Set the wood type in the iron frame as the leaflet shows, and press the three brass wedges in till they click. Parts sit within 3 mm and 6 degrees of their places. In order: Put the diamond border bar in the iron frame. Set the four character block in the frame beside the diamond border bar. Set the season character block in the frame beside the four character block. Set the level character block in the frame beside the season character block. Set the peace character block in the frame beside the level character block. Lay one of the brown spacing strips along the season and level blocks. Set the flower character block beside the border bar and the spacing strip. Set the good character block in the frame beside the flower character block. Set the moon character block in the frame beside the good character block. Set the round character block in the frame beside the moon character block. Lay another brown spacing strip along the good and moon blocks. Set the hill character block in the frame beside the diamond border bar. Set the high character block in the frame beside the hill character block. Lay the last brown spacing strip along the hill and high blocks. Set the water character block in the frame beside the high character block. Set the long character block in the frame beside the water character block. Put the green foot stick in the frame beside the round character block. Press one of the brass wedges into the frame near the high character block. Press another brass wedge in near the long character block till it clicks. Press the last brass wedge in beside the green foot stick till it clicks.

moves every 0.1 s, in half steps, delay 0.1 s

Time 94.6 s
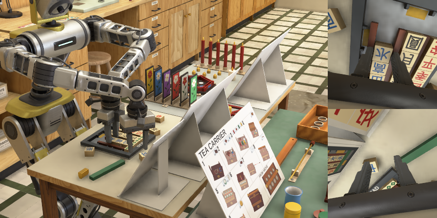C524 R477702629500600500408500460043e406632628 L451710665500600500550500587035e481634728

R525512543 L525464548500472500500
R525520546 L543468578500452500500e546462573
R519520534 L555474602500440500500
R508510517 L561480614500434500500
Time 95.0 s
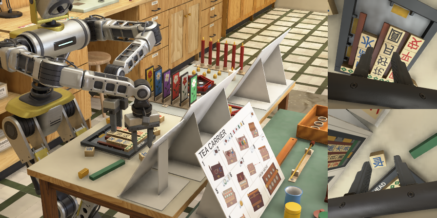C524 R481705637500600500408500460043e412634633 L458701678500600499526500597035e490625743

L562488618501430501500
L562494618501430501500
L561500614503432500500e520492626
R501500501 L555508608503436500500e507496616
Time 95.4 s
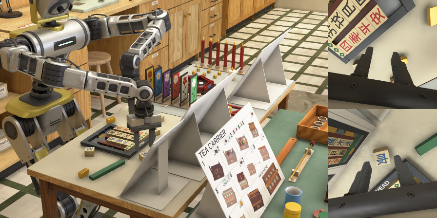C524 R482705638500600500408500460043e412634633 L471699703500600499475501597035e497622770

L547514591503446500500e500502600
L537518570501460501500
L525516543500476500500
L510510518501490499500
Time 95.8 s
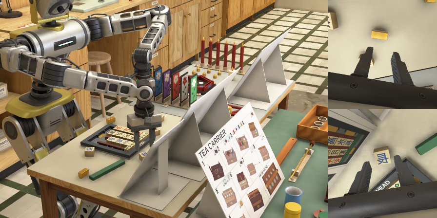C524 R482705638500600500408500460043e412634634 L481702720499600499443500582035e497624788

hold
hold
hold
R500516500500502500500
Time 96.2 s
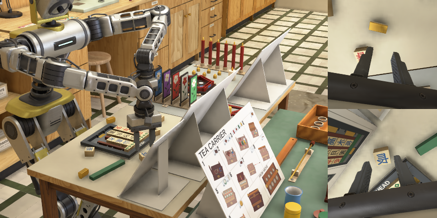C524 R482705638500600500408500460043e412634634 L481702721500600500441500581035e497624788

R500532500
R499536501
R499530501
R500516500
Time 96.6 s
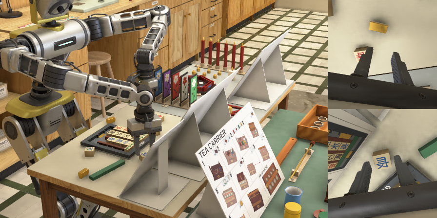C524 R482711638500600500408500461043e413638634 L481702721500600500441500581035e497624788

hold
hold
hold
R499500499500500500481
hold
